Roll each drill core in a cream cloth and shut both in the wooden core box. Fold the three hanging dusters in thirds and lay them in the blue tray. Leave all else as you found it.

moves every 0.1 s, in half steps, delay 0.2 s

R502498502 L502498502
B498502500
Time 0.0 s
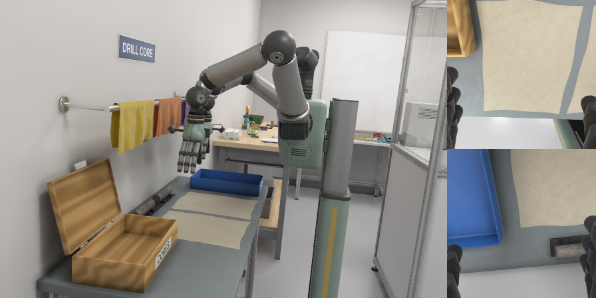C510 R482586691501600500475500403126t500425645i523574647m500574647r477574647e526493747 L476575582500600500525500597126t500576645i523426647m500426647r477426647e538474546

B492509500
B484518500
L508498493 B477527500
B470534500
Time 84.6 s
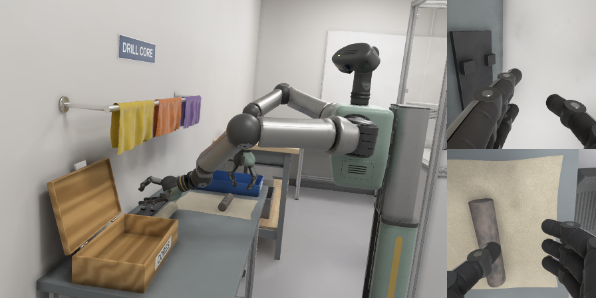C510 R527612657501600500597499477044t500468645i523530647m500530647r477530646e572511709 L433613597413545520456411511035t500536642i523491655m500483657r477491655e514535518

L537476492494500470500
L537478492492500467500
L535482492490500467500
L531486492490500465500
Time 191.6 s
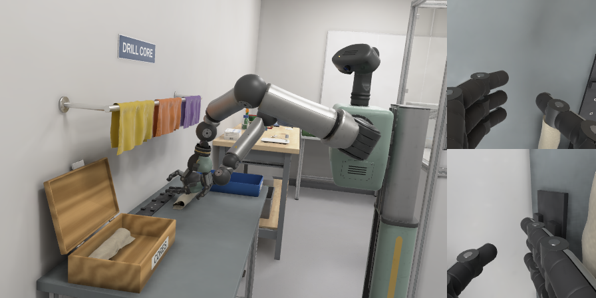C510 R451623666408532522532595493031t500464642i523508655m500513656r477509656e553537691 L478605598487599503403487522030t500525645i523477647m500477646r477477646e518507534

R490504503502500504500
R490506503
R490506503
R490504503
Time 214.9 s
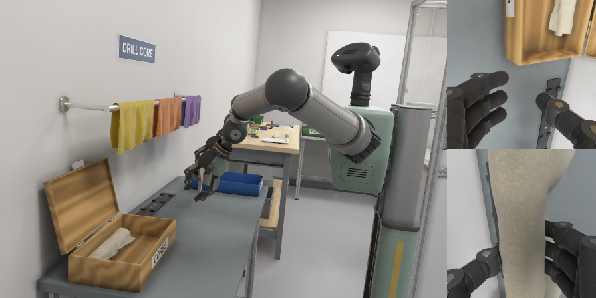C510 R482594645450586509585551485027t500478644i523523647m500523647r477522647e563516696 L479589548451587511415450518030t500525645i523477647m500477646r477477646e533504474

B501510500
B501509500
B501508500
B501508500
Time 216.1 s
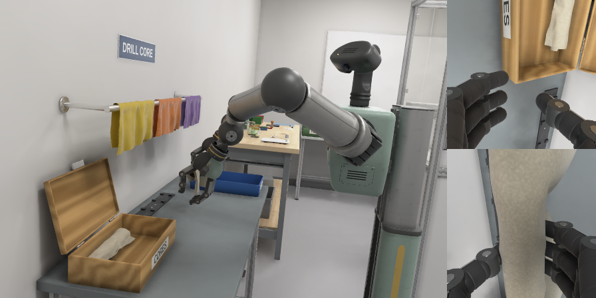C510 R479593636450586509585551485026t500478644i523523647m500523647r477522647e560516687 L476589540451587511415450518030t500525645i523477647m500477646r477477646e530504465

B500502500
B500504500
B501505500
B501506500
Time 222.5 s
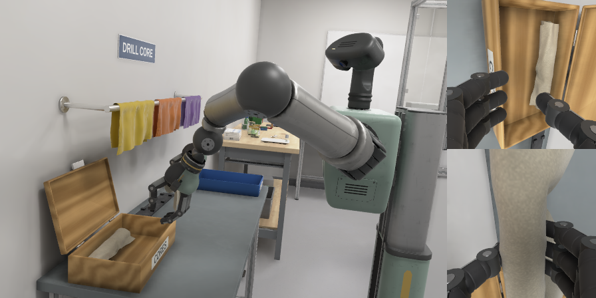C510 R463594592450586509585551485026t500479644i523524647m500523647r477521647e544516643 L460589496451587511415450518030t500525645i523477647m500477646r477477646e514504421

B501509500
B501508500
B501507500
B500506500
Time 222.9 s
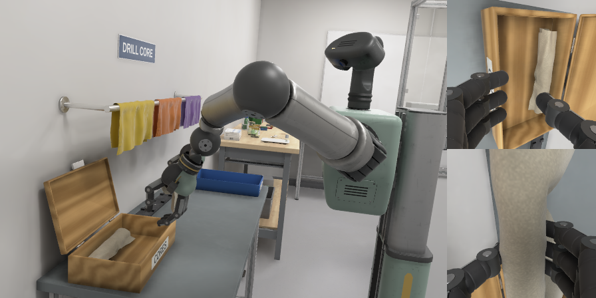C510 R461594589450586509585551485026t500479644i523524647m500523647r477521647e542516639 L458589492451587511415450518030t500525645i523477647m500477646r477477646e513504418

B500504500
B500503500
hold
hold
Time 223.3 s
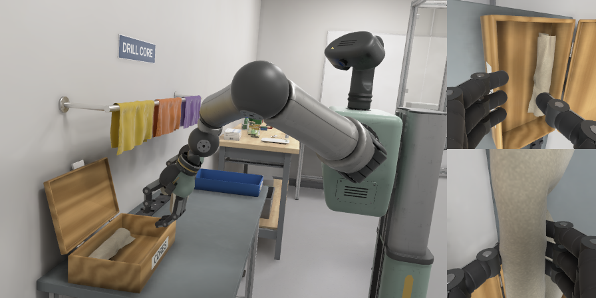C510 R461593586450586509585551485026t500479644i523524647m500523647r477521647e541516637 L458589489451587511415450518030t500525645i523477647m500477646r477477646e512504415

B501501500
B501503500
B500504500
B500505500
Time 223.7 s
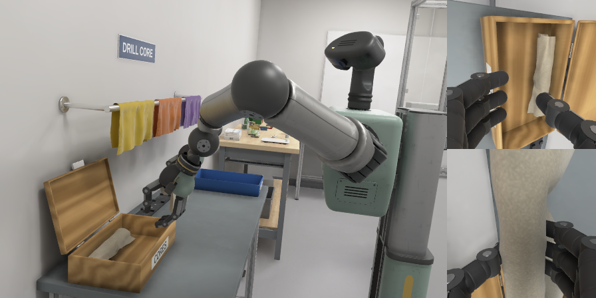C510 R460593586450586509585551485026t500479644i523524647m500523647r477521647e541516636 L458589489451587511415450518030t500525645i523477647m500477646r477477646e512504415

B501506500
B501507500
B501508500
B501509500
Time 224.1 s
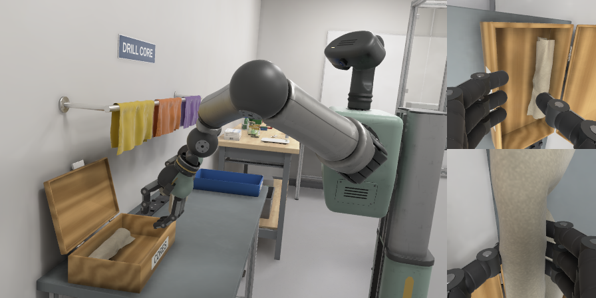C510 R460593584450586509585551485026t500479644i523524647m500523647r477521647e540516634 L457589487451587511415450518030t500525645i523477647m500477646r477477646e511504413

B501510500
B501510501
B501510500
B501510500
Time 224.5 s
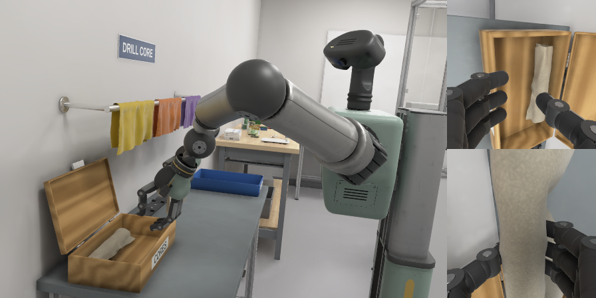C510 R458594580450586509585551485026t500479644i523524647m500523647r477521647e539516630 L455589483451587511415450518030t500525645i523477647m500477646r477477646e510504409

B501510500
B501510500
B501510500
B501509500
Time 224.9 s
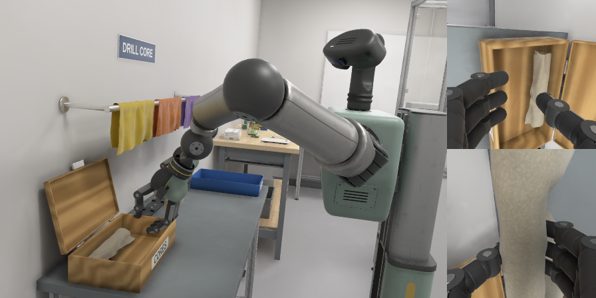C510 R456594576450586509585551485026t500479644i523524647m500523647r477521647e537516626 L454589479451587511415450518030t500525645i523477647m500477646r477477646e508504405

B501508500
B501506500
B501505500
B500504500
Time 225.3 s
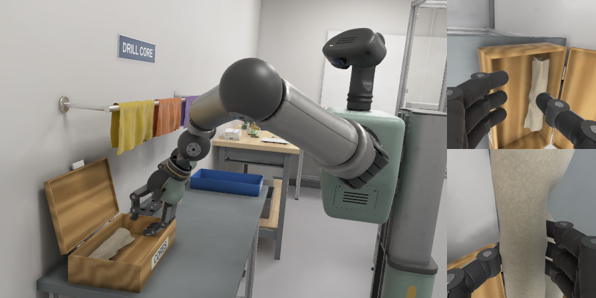C510 R455593572450586509585551485026t500479644i523524647m500523647r477521647e536516622 L452589475451587511415450518030t500525645i523477647m500477646r477477646e507504401

B500503500
hold
B500501500
hold
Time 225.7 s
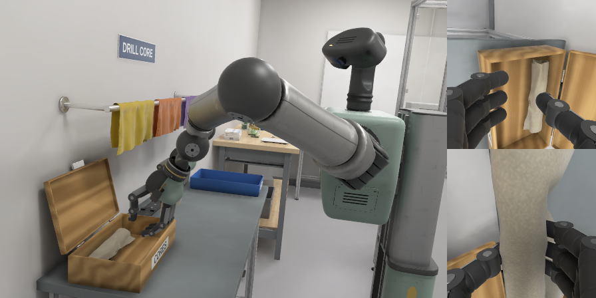C510 R455593571450586509585551485026t500479644i523524647m500523647r477521647e535516621 L452589474451587511415450518030t500525645i523477647m500477646r477477646e506504399

B500502500
B501503500
B501504500
B500505500
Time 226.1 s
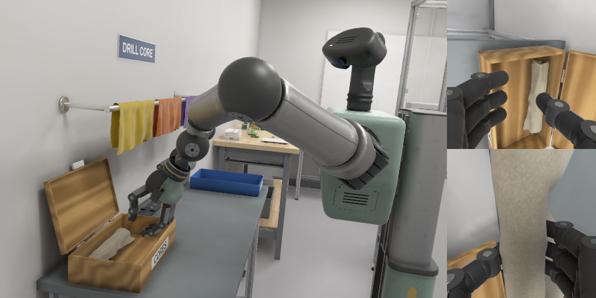C510 R455594570450586509585551485026t500479644i523524647m500523647r477521647e535516620 L452589473451587511415450518030t500525645i523477647m500477646r477477646e506504399

B500506500
B501506500
B501507500
B501508500
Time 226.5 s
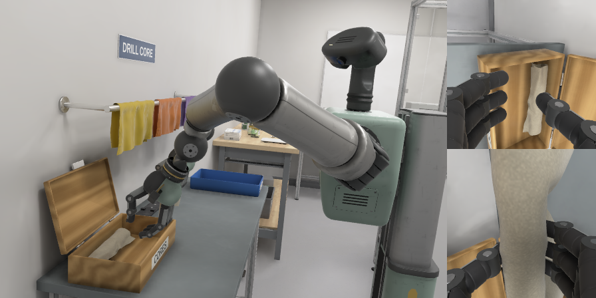C510 R454594568450586509585551485026t500479644i523524647m500523647r477521647e535516618 L451589471451587511415450518030t500525645i523477647m500477646r477477646e505504397

B501508500
B501509500
B501510500
B501510500
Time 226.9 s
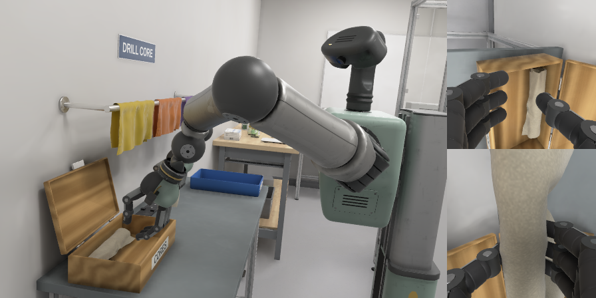C510 R452594565450586509585551485026t500479644i523524647m500523647r477521647e533516615 L450589468451587511415450518030t500525645i523477647m500477646r477477646e504504394

B501510500
B501510500
B501510500
B501511500
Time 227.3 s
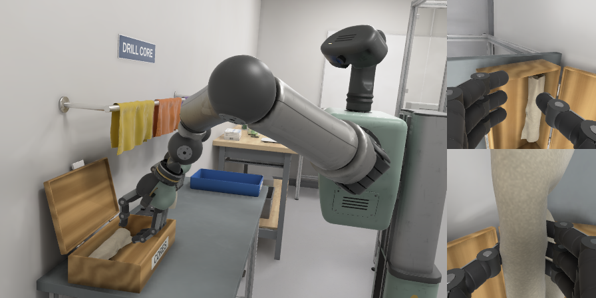C510 R451594561450586509585551485026t500479644i523524647m500523647r477521647e532516611 L448589464451587511415450518030t500525645i523477647m500477646r477477646e503504390

B501511500
B501511500
B501510500
B501510500
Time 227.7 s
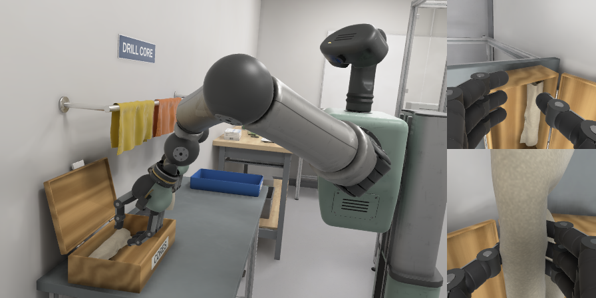C510 R449594556450586509585551485026t500479644i523524647m500523647r477521647e530516607 L447589459451587511415450518030t500525645i523477647m500477646r477477646e501504385

B501509500
B501509500
B501509500
B501508500
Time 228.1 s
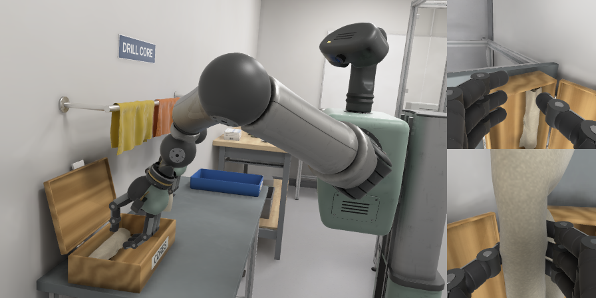C510 R448594552450586509585551485026t500479644i523524647m500523647r477521647e529516603 L445589455451587511415450518030t500525645i523477647m500477646r477477646e499504381

B501507500
B501506500
B501506500
B501505500
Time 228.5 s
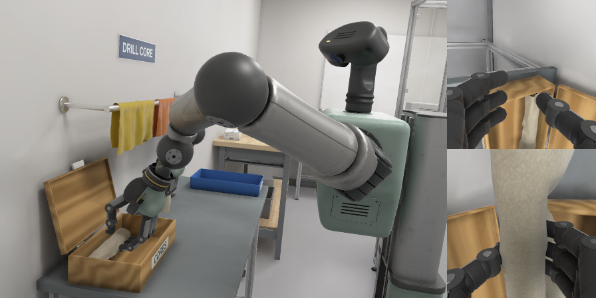C510 R447593549450586509585551485026t500479644i523524647m500523647r477521647e528516599 L444589452451587511415450518030t500525645i523477647m500477646r477477646e498504378

B500504500
B500503500
hold
hold
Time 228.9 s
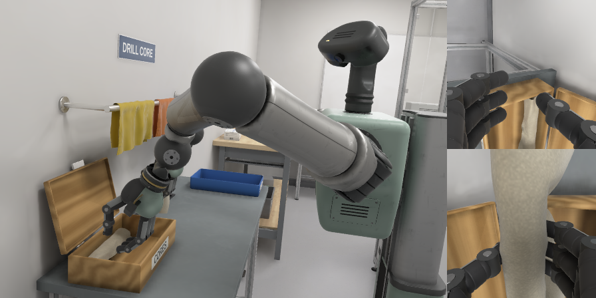C510 R446594547450586509585551485026t500479644i523524647m500523647r477521647e527516597 L443589450451587511415450518030t500525645i523477647m500477646r477477646e497504376

hold
hold
hold
hold
